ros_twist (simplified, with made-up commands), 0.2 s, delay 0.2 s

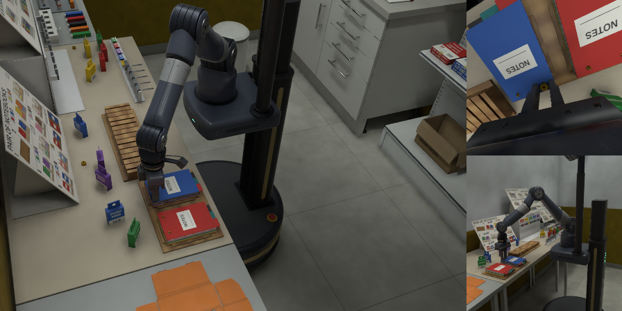R 408 401 47, -1 0 -100, 11 99 0, 22. Base. Camera 652 1420 1182, -32 -66 -68, -92 38 7

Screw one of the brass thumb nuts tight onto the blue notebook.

twist: {linear: {x: 0.001, y: -0.001, z: 0.002}, angular: {x: 0.04, y: 0.01, z: 1.13}}
gripper: {position: 0.000}
cmd_vel: {linear: {x: 0.000, y: 0.000}, angular: {z: 0.00}}
